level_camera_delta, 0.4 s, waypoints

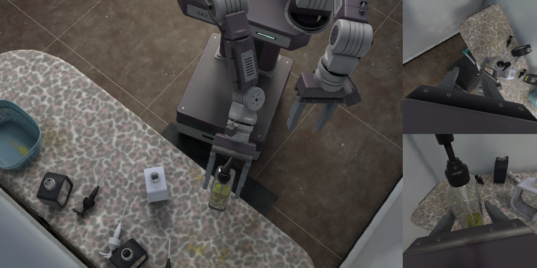R 86 1294 393, -26 50 -82, -96 0 30, 78. L 269 1046 479, -15 95 -27, -98 -18 -9, 60. Camera 2107, 2 92 40, 100 -2 0

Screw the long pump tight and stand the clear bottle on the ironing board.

R509482528 L500500500
